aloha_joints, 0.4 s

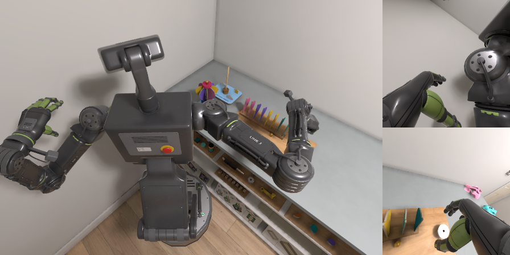R joints 85 143 -90 124 59 -67 72, 109 -637 141, 7 2 -100, 15 -99 0, 68, tips 15 5 125, 24 88 126, 6 88 125, -10 40 66, -22 39 59. L joints 138 138 -11 131 148 -110 7, 8 343 374, 69 14 -71, -73 17 -66, 96, tips 15 12 123, 21 -106 124, 4 -106 125, -13 -107 122, -28 -104 102. Torso joints 439. Base. Camera -441 -162 879, 61 3 -79, 0 -100 -4
[2.417, 2.412, -0.184, 2.282, 2.575, -1.912, 0.129, 1.00, 0.015, 0.012, 0.123, 0.021, -0.106, 0.124, 0.004, -0.106, 0.125, -0.013, -0.107, 0.122, -0.028, -0.104, 0.102, 1.476, 2.498, -1.566, 2.169, 1.023, -1.171, 1.258, 0.71, 0.015, 0.005, 0.125, 0.024, 0.088, 0.126, 0.006, 0.088, 0.125, -0.010, 0.040, 0.066, -0.022, 0.039, 0.059, 0.439, 0.000, 0.000, 0.000]

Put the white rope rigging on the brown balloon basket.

[2.411, 2.410, -0.182, 2.280, 2.573, -1.909, 0.131, 1.00, 0.015, 0.012, 0.123, 0.021, -0.106, 0.124, 0.004, -0.106, 0.125, -0.013, -0.107, 0.122, -0.028, -0.104, 0.102, 1.542, 2.506, -1.801, 2.056, 0.835, -1.085, 1.317, 0.71, 0.015, 0.005, 0.125, 0.024, 0.088, 0.126, 0.006, 0.088, 0.125, -0.010, 0.040, 0.066, -0.021, 0.039, 0.059, 0.437, 0.000, 0.000, 0.000]
